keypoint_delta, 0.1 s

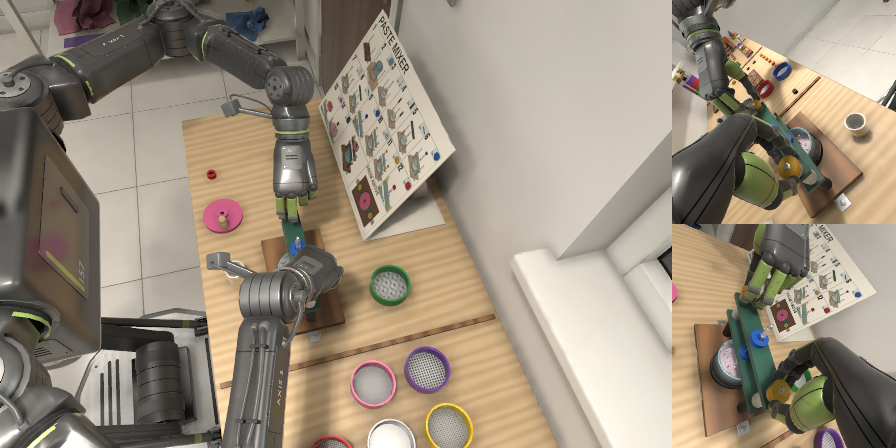R -33 756 345, 1 100 2, 48 -3 88, 21, tips 15 29 124, 24 65 125, 5 65 125, -10 43 56, -22 42 51. L -75 756 511, 0 100 -4, -6 4 100, 21, tips 16 -28 124, 24 -65 126, 5 -64 125, -10 -42 56, -22 -42 51. Base. Camera 916, 2 85 53, 100 -2 0

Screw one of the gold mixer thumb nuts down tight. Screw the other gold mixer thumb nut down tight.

R497500501503500518506500478t503520493i498489497m500488495r500501500l500500500 L502501501508499484485500517t499481494i498512496m501509497r500499499l501501501 B500500500
